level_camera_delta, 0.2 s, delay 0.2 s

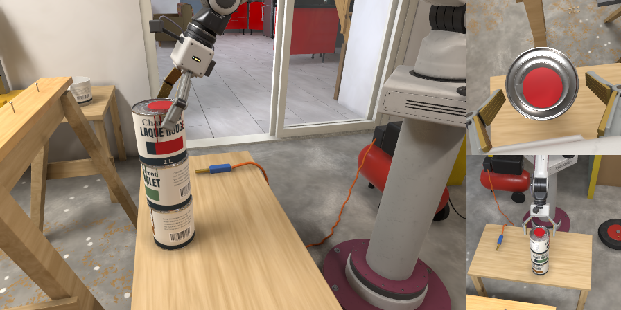R -158 243 650, -48 87 -15, -31 0 95, 144. Camera 1092, 0 46 89, 100 0 0

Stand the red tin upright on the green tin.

R547414515500500500500
